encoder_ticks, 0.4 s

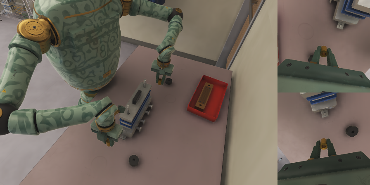R joints 65 56 -76 113 103 -104 -15, 411 -263 80, 1 0 -100, 97 24 1, 21. L joints 76 49 -92 121 101 -99 28, 373 193 79, 0 0 -100, -97 -24 0, 21. Torso joints 381. Base. Camera 705 -496 752, -40 57 -72, 79 61 5
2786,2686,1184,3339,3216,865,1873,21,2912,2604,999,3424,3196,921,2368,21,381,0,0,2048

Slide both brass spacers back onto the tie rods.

2951,2646,1165,3395,3413,730,2036,0,3063,2515,1002,3457,3381,837,2513,0,381,0,0,2048
